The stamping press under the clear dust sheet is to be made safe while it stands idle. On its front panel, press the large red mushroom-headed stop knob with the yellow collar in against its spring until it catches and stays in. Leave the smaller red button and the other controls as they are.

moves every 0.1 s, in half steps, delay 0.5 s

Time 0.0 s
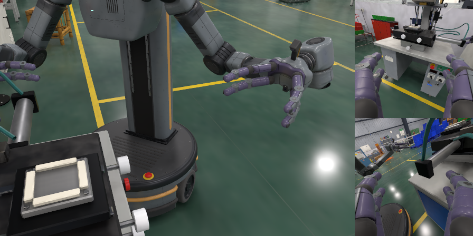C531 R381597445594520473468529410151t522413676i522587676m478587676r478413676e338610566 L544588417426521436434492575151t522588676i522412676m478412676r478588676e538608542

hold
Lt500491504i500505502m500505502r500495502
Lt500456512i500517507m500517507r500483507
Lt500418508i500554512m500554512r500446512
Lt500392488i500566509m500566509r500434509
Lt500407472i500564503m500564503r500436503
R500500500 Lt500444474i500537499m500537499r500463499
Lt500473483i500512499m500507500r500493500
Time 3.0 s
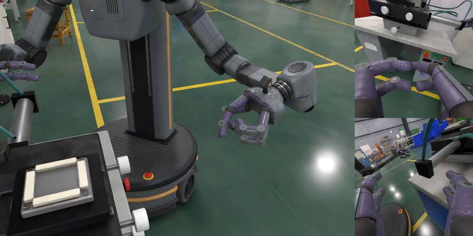C531 R381597445594520473468529410151t522413676i522587676m478587676r478413676e338610566 L524614414419537454446484583000t500500676i522486630m478487630r478514630e539608541

L413556489518516490500
L413546489515514491500
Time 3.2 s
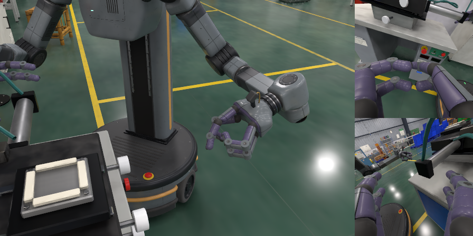C531 R381597445594520473468529410151t522413676i522587676m478587676r478413676e338610566 L517623413417541462451480585000t500500676i522487630m478487630r478514630e540608539

L415534489512512492500
L425520492507508494500
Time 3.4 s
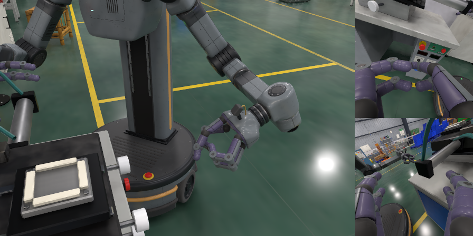C531 R381597445594520473468529410151t522413676i522587676m478587676r478413676e338610566 L508631412417546469455477586000t500500676i522487630m478487630r478514630e541608536

L442510493504504495500
L466504498
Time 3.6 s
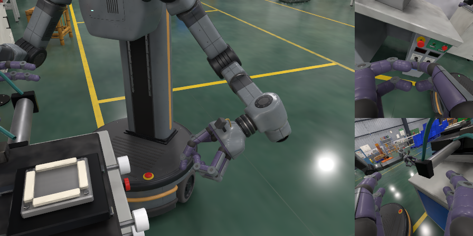C531 R381597445594520473468529410151t522413676i522587676m478587676r478413676e338610566 L499638411417551478460472587000t500500676i522487630m478487630r478514630e540608531

L487500499
hold
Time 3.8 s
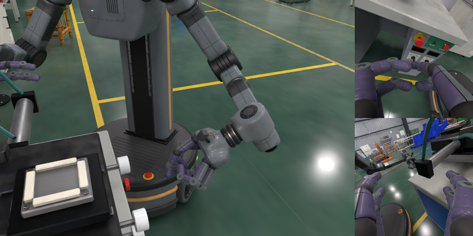C531 R381597445594520473468529410151t522413676i522587676m478587676r478413676e338610566 L489644410417554486464468588000t500500676i522487630m478487630r478514630e540609525

hold
L488498497e490506498
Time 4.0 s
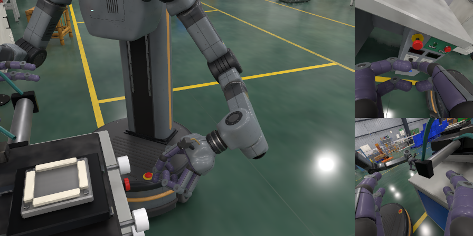C531 R381597445594520473468529410151t522413676i522587676m478587676r478413676e338610566 L480646409418557491467466588000t500500676i522487630m478487630r478514630e539609521

L476498495
L470498493
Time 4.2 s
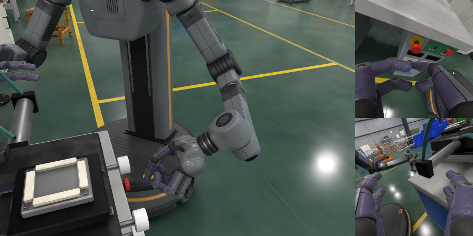C531 R381597445594520473468529410151t522413676i522587676m478587676r478413676e338610566 L476647409419558492467465588000t500500676i522487630m478487630r478514630e539609520

L473498492
L477498492
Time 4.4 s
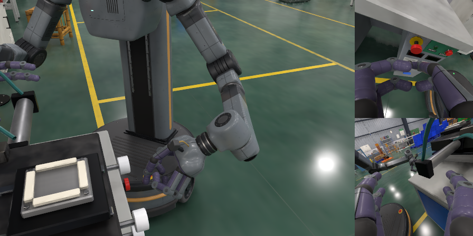C531 R381597445594520473468529410151t522413676i522587676m478587676r478413676e338610566 L476647409419558492467465588000t500500676i522487630m478487630r478514630e539610520

L481500493
L485500495
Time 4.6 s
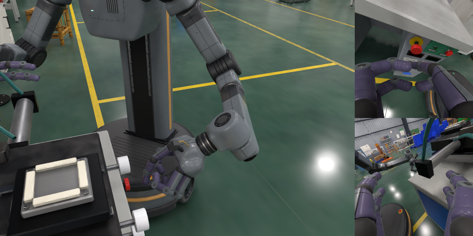C531 R381597445594520473468529410151t522413676i522587676m478587676r478413676e338610566 L474647408418557492467465588000t500500676i522487630m478487630r478514630e537610519

L487498494
L489498495
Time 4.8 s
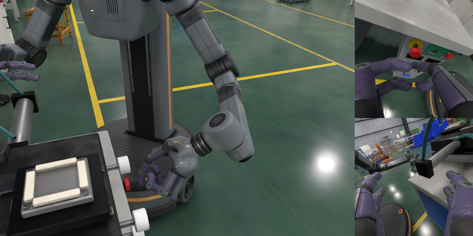C531 R381597445594520473468529410151t522413676i522587676m478587676r478413676e338610566 L472647408419557492467465588000t500500676i522487630m478487630r478514630e537611518

L487500494t501501501
L490500498
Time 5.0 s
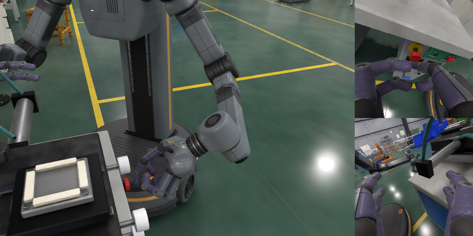C531 R381597445594520473468529410151t522413676i522587676m478587676r478413676e338610566 L469646407419557492467465588000t500500676i522487630m478487630r478514630e536611517

L494500499
L496500498
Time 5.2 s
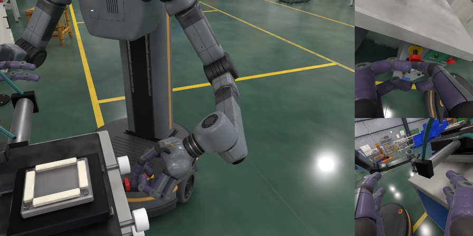C531 R381597445594520473468529410151t522413676i522587676m478587676r478413676e338610566 L467647406419558492467465588000t500499676i522487630m478487630r478514630e536611517

L496500498
hold
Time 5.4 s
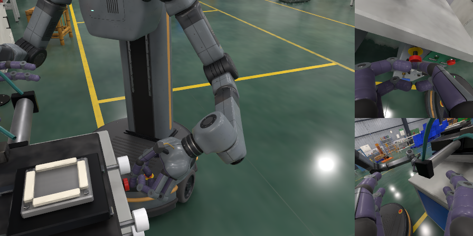C531 R381597445594520473468529410151t522413676i522587676m478587676r478413676e338610566 L466646406419558492467465588000t500499676i522487630m478487630r478514630e535611516

hold
L513500506t501502501
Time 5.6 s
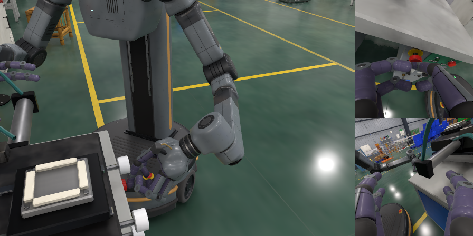C531 R381597445594520473468529410151t522413676i522587676m478587676r478413676e338610566 L465646405419558492467465588000t500499676i522487630m478487630r478514630e535611515

L533500515
L557500529t500501500e515494533
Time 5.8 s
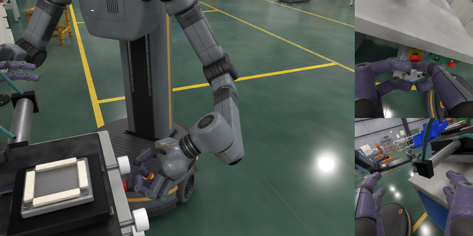C531 R381597445594520473468529410151t522413676i522587676m478587676r478413676e338610566 L465646405419558492467465588000t500499676i522487630m478487630r478514630e535611515

L570500539t500499500e518492543
L570500543e521488545
L564500543e520488542
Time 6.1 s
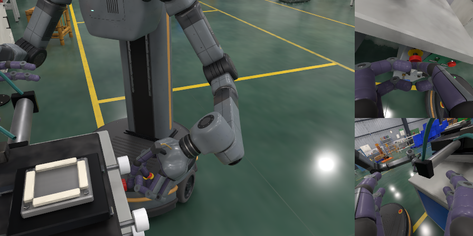C531 R381597445594520473468529410151t522413676i522587676m478587676r478413676e338610566 L465646405419558492467465588000t500499676i522487630m478487630r478514630e535611515

L553500538e515490535
L540500527
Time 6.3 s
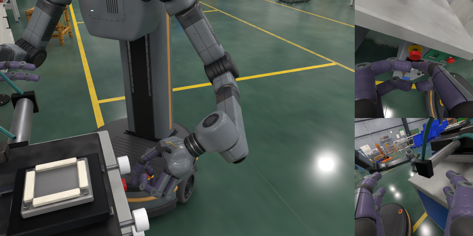C531 R381597445594520473468529410151t522413676i522587676m478587676r478413676e338610566 L470646408419558492467465588000t500501677i522487630m478487630r478514630e536611517

L520500514
L505500504
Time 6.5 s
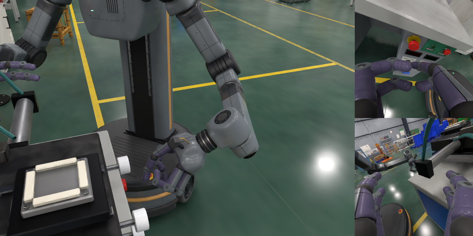C531 R381597445594520473468529410151t522413676i522587676m478587676r478413676e338610566 L478646412419558491466466588000t500501676i522487630m478487630r478514630e538610522

hold
hold
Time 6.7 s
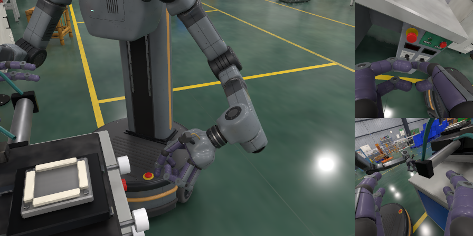C531 R381597445594520473468529410151t522413676i522587676m478587676r478413676e338610566 L485646417419558491466466588000t500500676i522487630m478487630r478514630e540609527

Lt501505501i500499504m500499504r500501504
Lt506526507i500489524m500488524r500511524
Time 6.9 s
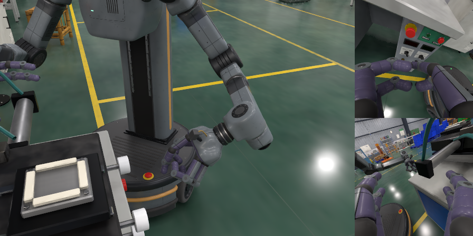C531 R381596445594520473468529410151t522413676i522587676m478587676r478413676e338610566 L488646419419557491466466588000t500500676i522487630m478487630r478514630e542608531

Lt513554508i500461544m500460544r500539544
Lt518573500i500441541m500441541r500559541
L500500500t513560494i500442523m500442523r500558523
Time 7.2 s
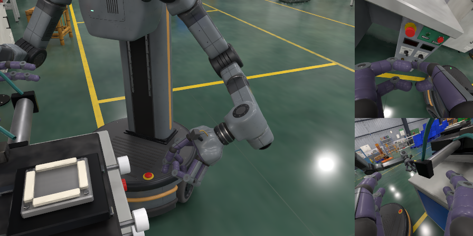C531 R381597445594520473468529410151t522413676i522587676m478587676r478413676e338610566 L489646420419557492467465588000t500500676i522487630m478487630r478514630e542608531

Lt507532494
Lt505516495i500479498m500480499r500520498
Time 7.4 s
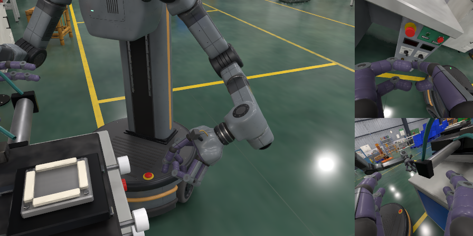C531 R381597445594520473468529410151t522413676i522587676m478587676r478413676e338610566 L489646420419557492467465588000t501502677i522486632m478487632r478514632e542607531

Li500490498
hold
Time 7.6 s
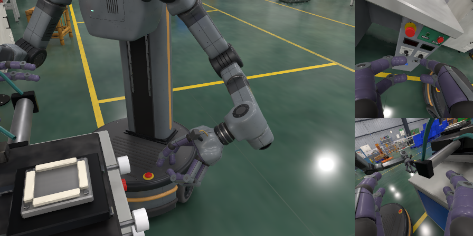C531 R381597445594520473468529410151t522413676i522587676m478587676r478413676e338610566 L489646420419557492467465588051t509537685i522466665m478466664r478534665e542607531

hold
Lr500501500
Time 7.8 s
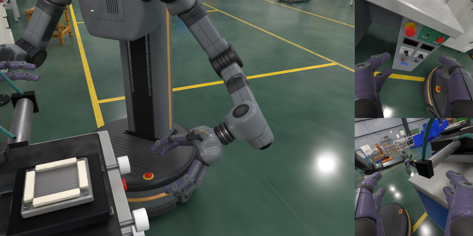C531 R381597445594520473468529410151t522413676i522587676m478587676r478413676e338610566 L489646420419557492467465588132t518578679i522426678m478426678r478574678e542607531

hold
hold
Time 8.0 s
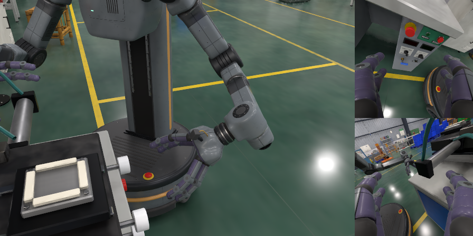C531 R381597445594520473468529410151t522413676i522587676m478587676r478413676e338610566 L489646420419557492467465588149t521584678i522416677m478416677r478584677e542607531

hold
hold
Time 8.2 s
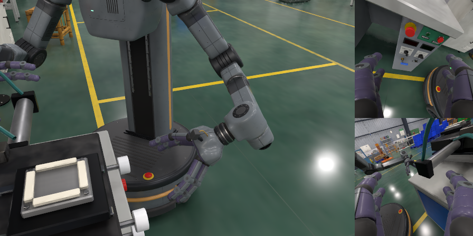C531 R381597445594520473468529410151t522413676i522587676m478587676r478413676e338610566 L489646420419557492467465588151t522587676i522413676m478413676r478587676e542607531

hold
hold
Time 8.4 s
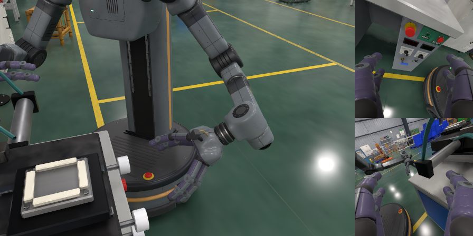C531 R381597445594520473468529410151t522413676i522587676m478587676r478413676e338610566 L489646419419557492467465588151t522588676i522413676m478413676r478587676e542607531

hold
hold
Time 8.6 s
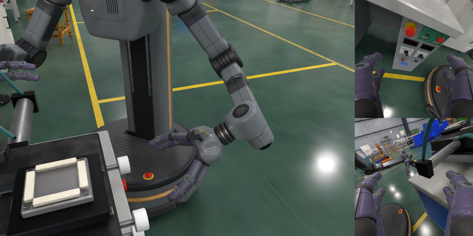C531 R381597445594520473468529410151t522413676i522587676m478587676r478413676e338610566 L489646419419557492467465588151t522588676i522413676m478413676r478588676e542607531

hold
hold
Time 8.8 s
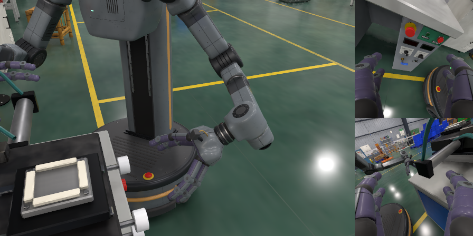C531 R381597445594520473468529410151t522413676i522587676m478587676r478413676e338610566 L489646419419557492467465588151t522588676i522413676m478413676r478588676e542607531

hold
hold
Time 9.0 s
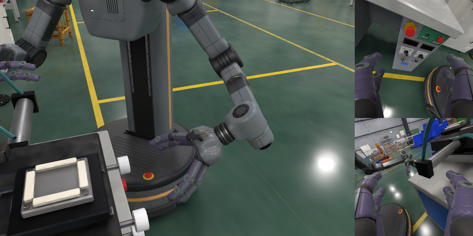C531 R381597445594520473468529410151t522413676i522587676m478587676r478413676e338610566 L489646419419557492467465588151t522588676i522413676m478413676r478588676e542607531

done
